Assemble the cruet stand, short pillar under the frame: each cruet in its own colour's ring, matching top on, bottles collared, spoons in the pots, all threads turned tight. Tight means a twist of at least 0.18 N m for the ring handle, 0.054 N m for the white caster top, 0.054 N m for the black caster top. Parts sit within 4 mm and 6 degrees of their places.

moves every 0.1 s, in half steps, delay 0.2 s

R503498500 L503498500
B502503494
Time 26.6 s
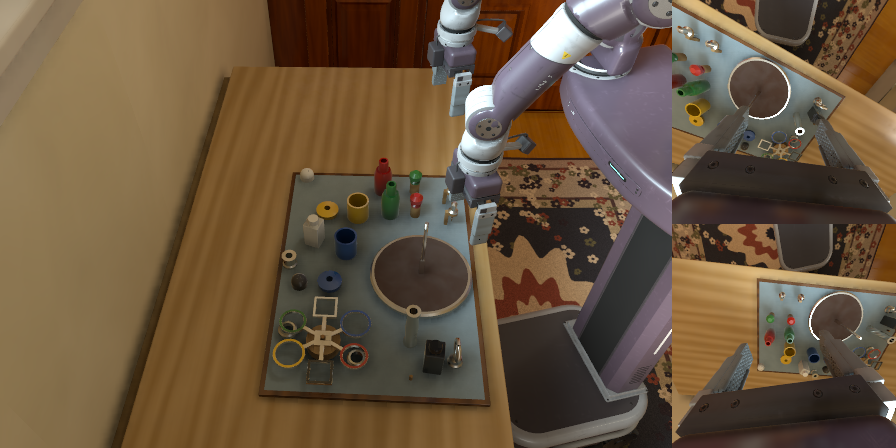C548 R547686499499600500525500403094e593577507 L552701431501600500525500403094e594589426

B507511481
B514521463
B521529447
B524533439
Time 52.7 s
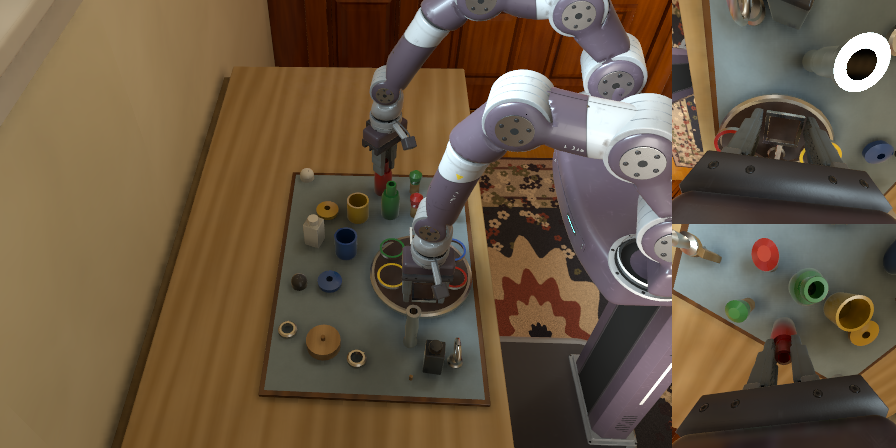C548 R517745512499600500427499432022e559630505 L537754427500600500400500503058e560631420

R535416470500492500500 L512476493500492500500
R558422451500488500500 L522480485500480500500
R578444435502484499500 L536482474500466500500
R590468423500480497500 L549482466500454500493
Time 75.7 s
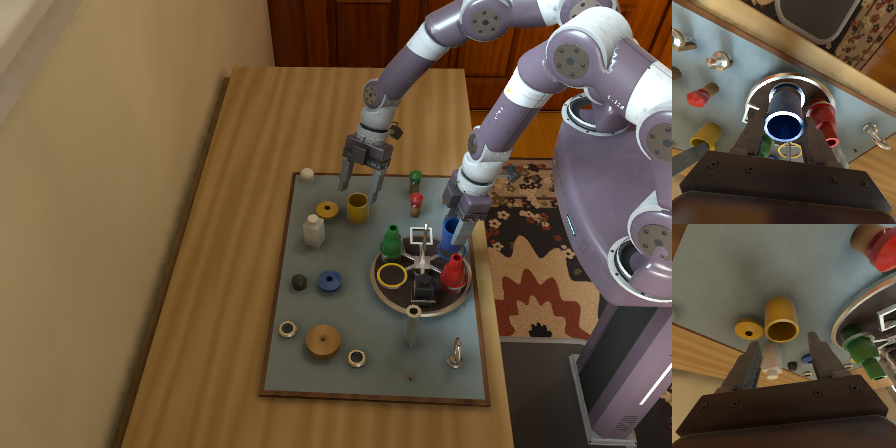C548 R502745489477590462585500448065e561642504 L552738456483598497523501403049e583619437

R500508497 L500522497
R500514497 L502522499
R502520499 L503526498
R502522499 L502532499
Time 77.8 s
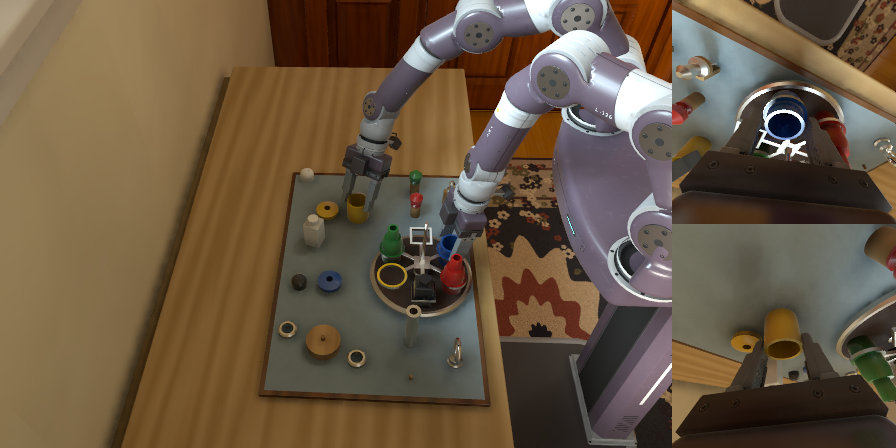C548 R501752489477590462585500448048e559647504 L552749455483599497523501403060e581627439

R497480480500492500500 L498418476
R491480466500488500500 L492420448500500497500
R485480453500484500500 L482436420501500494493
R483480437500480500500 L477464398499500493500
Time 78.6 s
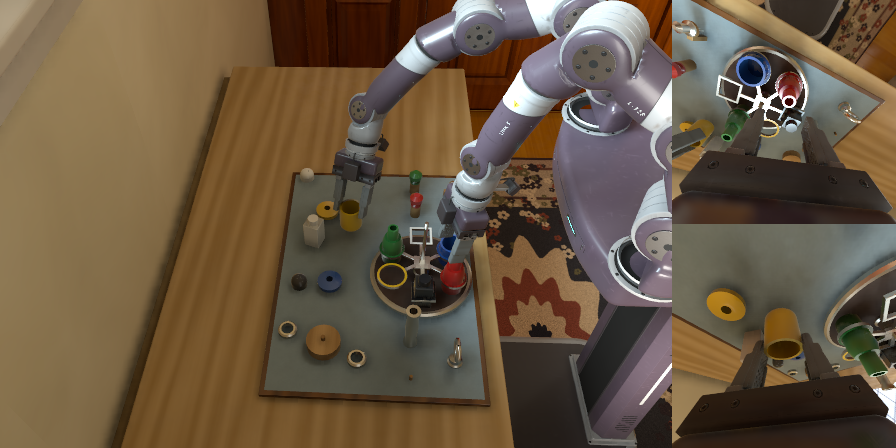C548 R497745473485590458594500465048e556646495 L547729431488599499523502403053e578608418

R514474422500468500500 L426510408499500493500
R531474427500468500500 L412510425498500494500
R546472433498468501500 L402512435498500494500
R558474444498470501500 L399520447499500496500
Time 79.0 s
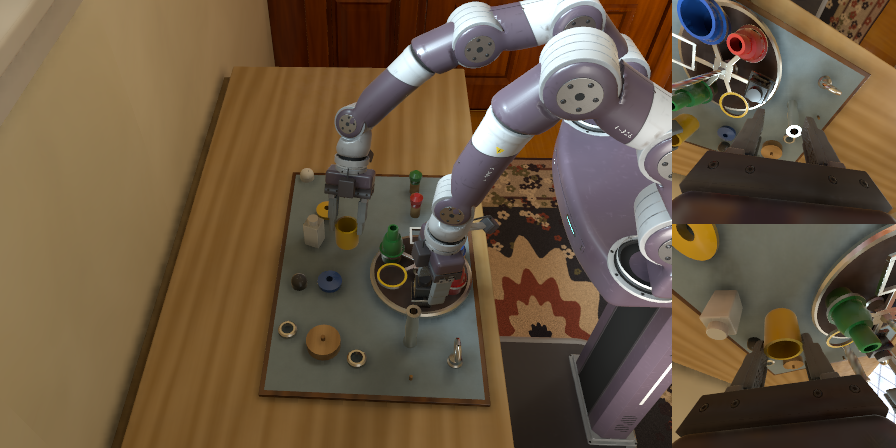C548 R498740456494590456599500488048e555644486 L533731411494600500523501403053e567613406

R564474449500470500500 L401536456499500496500
R565480453499474498500 L413562465499500496500
R562486459499476498500 L432584472
R553492468499480498500 L457594481500500500500
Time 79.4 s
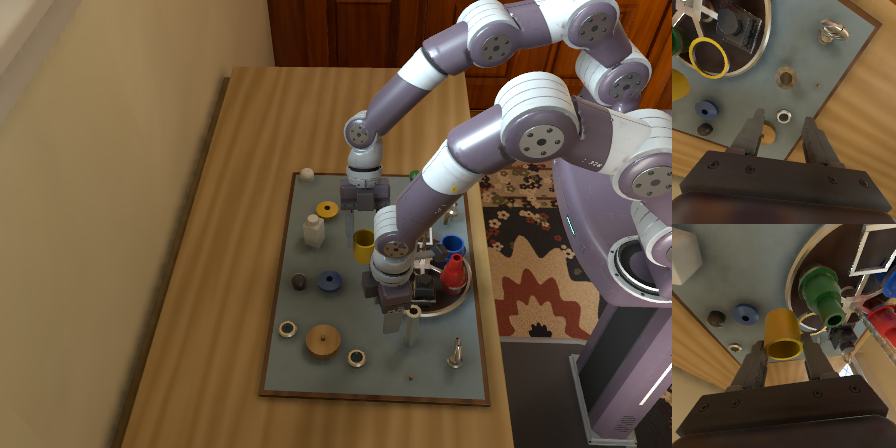C548 R510735444503590456600501509048e560638480 L512737401499600500523501403053e554627400

R543498476499484498500 L480584491
R527502486500490500500 L493564498
R515506493 L499540498
R507508499500498500500 L500518500
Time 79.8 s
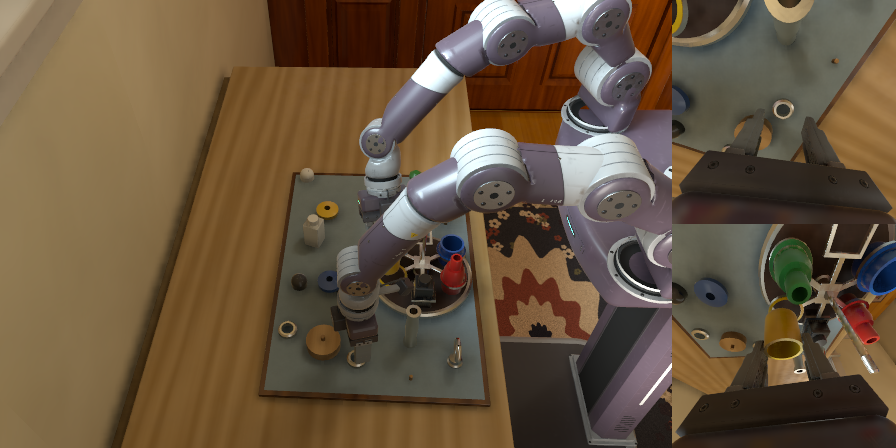C548 R519734437510590456597501523048e564636477 L504755397501600501523501403053e546643398

R503508500
hold
hold
L503498500
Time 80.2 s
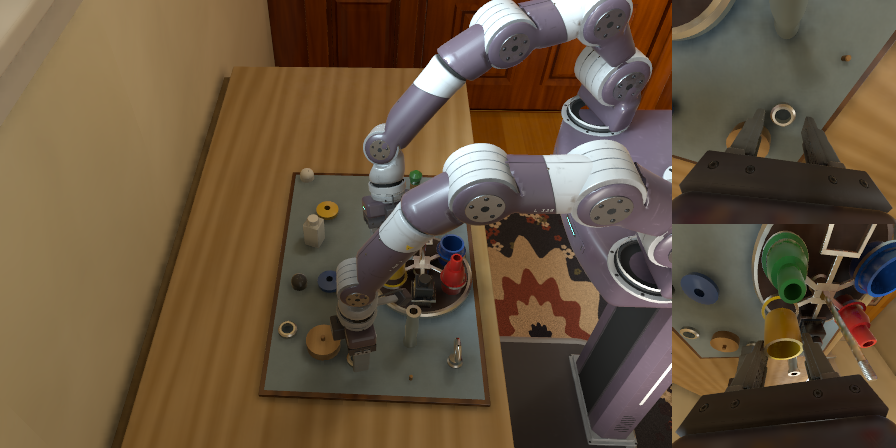C548 R520736436510590457597500524048e563637477 L503759397500600501523500403053e545645398

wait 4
R502498503 L501498502
R502498506
hold
hold
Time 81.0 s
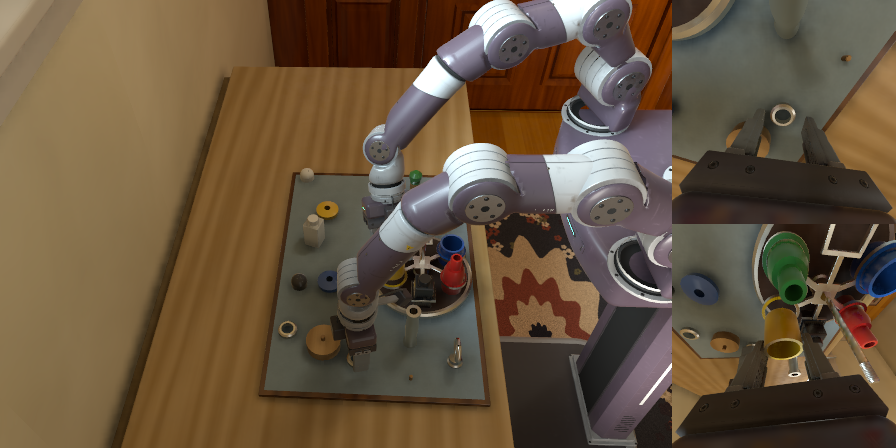C548 R520736437510590457597501524048e563637477 L503759397500600500523500403053e545645398

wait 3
R503498500
hold
hold
R503508500 L501500502
R503518500 L501502502
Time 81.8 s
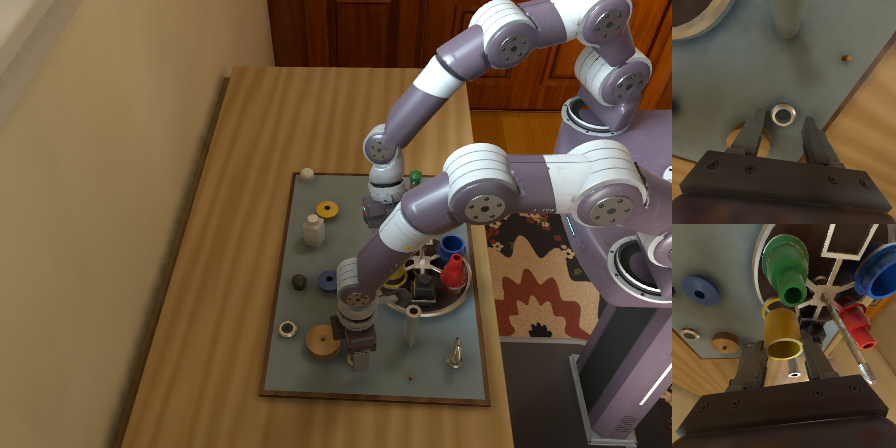C548 R520736437510590457597501524048e563637477 L503759397500600500523500403053e545645398

R503520500 L501506502
R500518500 L501510502
R503526500 L504514502
R503532500 L504518502
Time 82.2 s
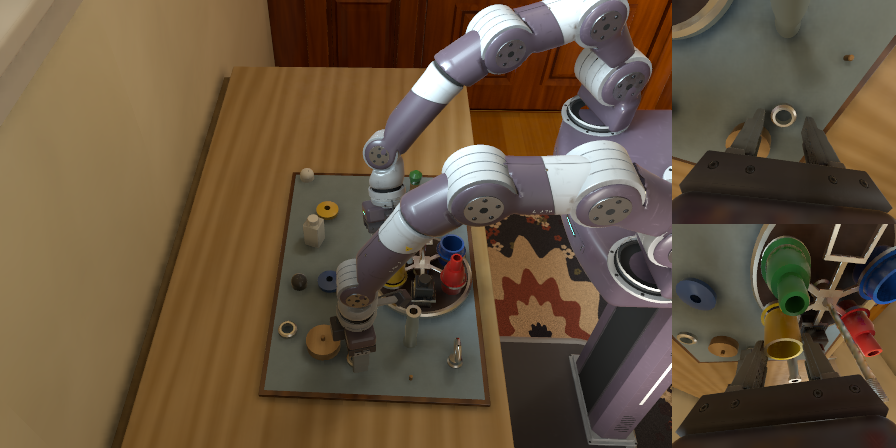C548 R520741437510590457597500524048e562641476 L503760397500600500523500403053e545647398

R501534502 L501516502
R501530502 L501512502
R504518502 L501508502
R503506500 L503504500
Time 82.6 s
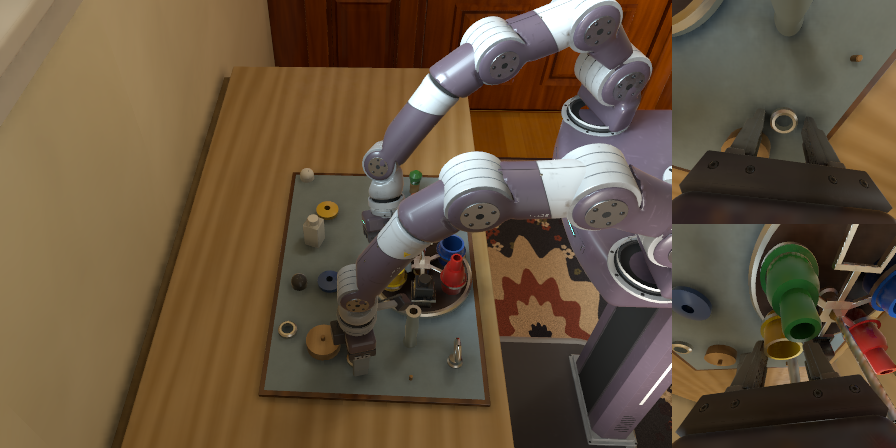C548 R520748437510590457597500524048e560646476 L503764398500600500523500403053e544650398

L503500500
hold
R501498502500500500511 L501498502500500500470
hold
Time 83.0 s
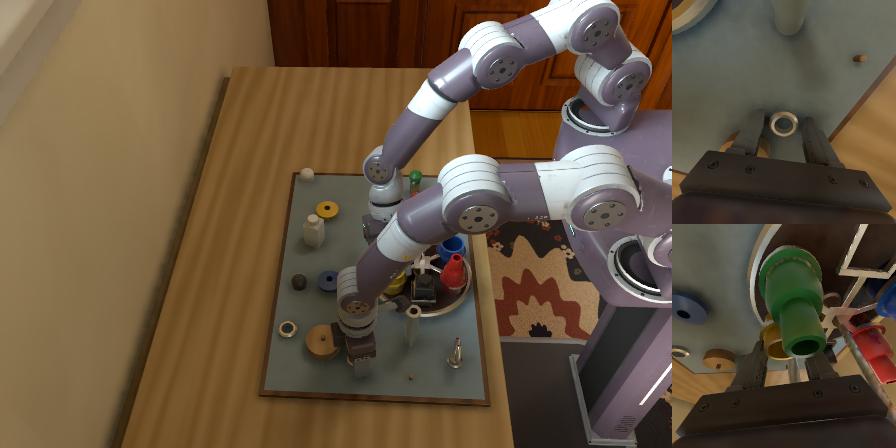C548 R521749436510590457597501524048e560647476 L503765398500600500523500403053e544651398

hold
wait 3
R503490500 L503488500
R501482502 L502474503
R501474502 L507448509
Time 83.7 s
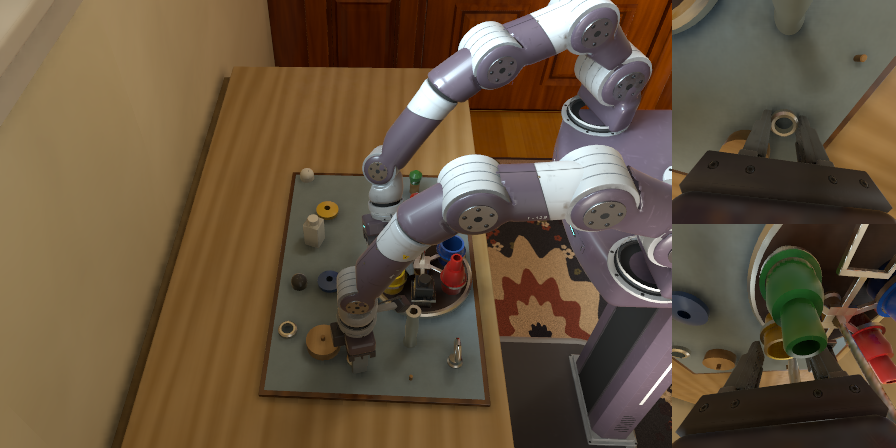C548 R520749436510590457597500524059e560646476 L503765398500600501523500403036e544650398

R500468503 L516426523
R485470507500506500500 L533418548
R464478513500514500500 L551422574
R432484524500522500500 L565434591
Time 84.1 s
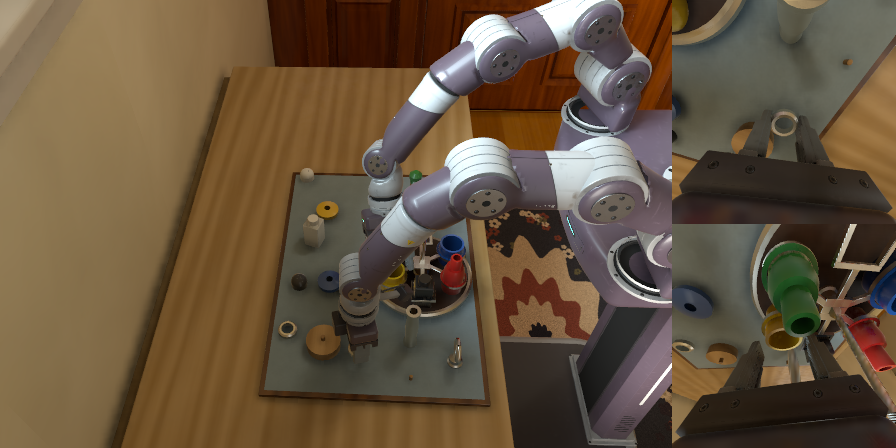C548 R520744437510590457597501524059e561643477 L505753401499600500523501403036e548637402

R406488536500532500491 L575448597
R395488551500538500500 L584456589
R393486565500542503500 L595456580
R406484580500542503500 L605456567
